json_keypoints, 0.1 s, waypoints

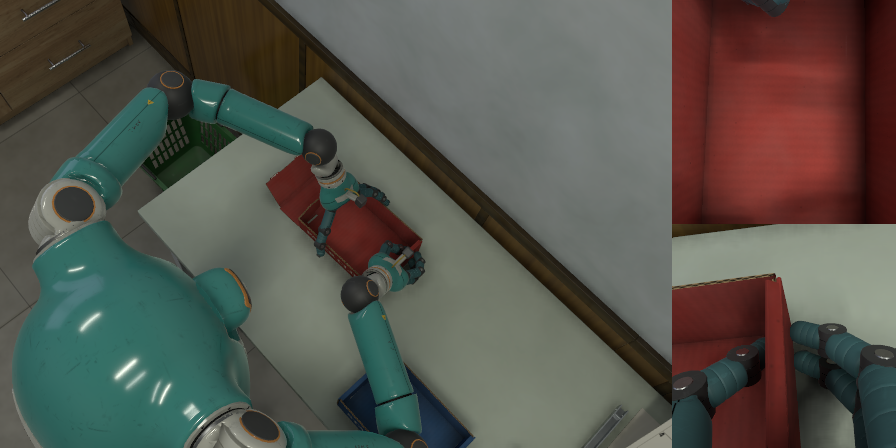R 550 -110 30, 78 11 -62, 7 -99 -9, 8, tips 0 -13 144, 12 12 146, -12 13 146. L 499 12 44, 6 -49 -87, -100 -6 -3, 126, tips 0 97 130, 12 -88 137, -12 -96 133. Base. Camera 27 -365 1401, 30 27 -91, 76 -65 5
{"right": {"points": [456.9, -123.2, 103.9, 549.4, -96.4, 30.9, 551.3, -124.4, 28.4], "thumb": [0.0, -12.7, 144.4], "index": [11.5, 11.9, 145.6], "middle": [-11.5, 13.1, 145.8]}, "left": {"points": [491.8, 71.3, 148.3, 425.7, 8.0, 41.7, 571.4, 16.8, 46.2], "thumb": [0.0, 97.0, 129.6], "index": [11.5, -88.0, 137.4], "middle": [-11.5, -95.8, 133.0]}, "base": [0.0, 0.0, 0.000]}

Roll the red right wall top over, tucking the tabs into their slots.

{"right": {"points": [454.8, -121.9, 95.4, 549.7, -99.0, 24.8, 551.1, -119.1, 23.0], "thumb": [0.0, -9.8, 143.3], "index": [11.5, 10.8, 145.5], "middle": [-11.5, 11.1, 145.2]}, "left": {"points": [492.9, 72.1, 144.8, 426.1, 8.8, 38.7, 571.9, 17.2, 42.4], "thumb": [0.0, 94.8, 132.1], "index": [11.5, -86.8, 138.1], "middle": [-11.5, -91.7, 135.9]}, "base": [0.0, 0.1, 0.000]}
